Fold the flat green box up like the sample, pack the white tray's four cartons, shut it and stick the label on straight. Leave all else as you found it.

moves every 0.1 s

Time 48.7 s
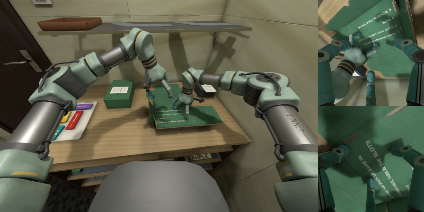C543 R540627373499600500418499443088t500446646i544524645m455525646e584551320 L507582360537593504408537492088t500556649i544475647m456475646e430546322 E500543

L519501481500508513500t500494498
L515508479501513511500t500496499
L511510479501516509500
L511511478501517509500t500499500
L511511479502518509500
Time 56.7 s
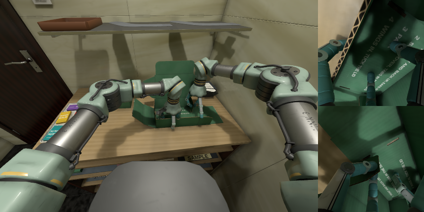C543 R556617371501600491416496445074t500505639i598557627m489513641e591545317 L519628354500600502409499542086t500548645i545474646m454474645e455560324 E500543

R500509493508500501500 Lt500502501
R500508496507500501500t500492504i498499502
Rt500489505i496498504
R500505498t500487505
Rt500495501i495498504
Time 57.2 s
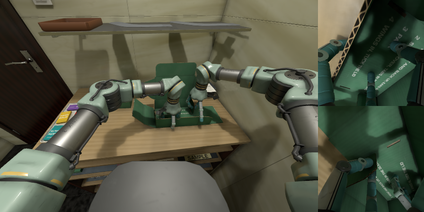C543 R556619370499600499417499445071t500494644i599557625m492506639e597546315 L519628354501600502409500542086t500548645i545475646m454474645e455560325 E500543

Rt500507495i495499504 Li498500500
Rt500511494i495499504m507495495
Lm498499501
hold
hold
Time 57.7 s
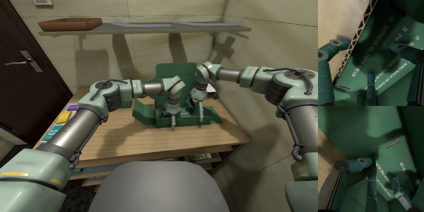C543 R556619370499600499417499445068t500493643i597555628m494506638e596546315 L519628354500600502409499542086t500548645i545474646m454474645e455560325 E500543

L498503494t500499501i495502500m501500501
Ri502502498 L498490491t500490499i483509498m513507500
Ri503503497 L499472486t500479497i471517493m527515496
Ri502503497 L500453485499501500500t500470492i463521486m538521488
Ri499500501m506492495 L500442484t500474491i469518486m532518487
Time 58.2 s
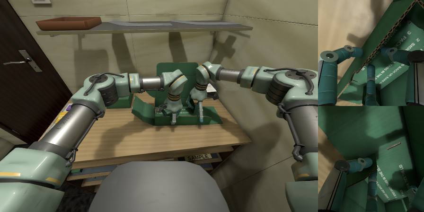C543 R556619369499600499416499445071t500494643i600559623m494507638e597545313 L519617348500600500410500543026t500524641i516491639m482490640e453554324 E500543

Ri497497504 L500449486t500483489i481511487m520511491
Ri497496505 L500469492t500513500i514492495m488493495
Lt500513497m483490498
L499498499i518489501
Ri498499502 Lt500504497i508495501
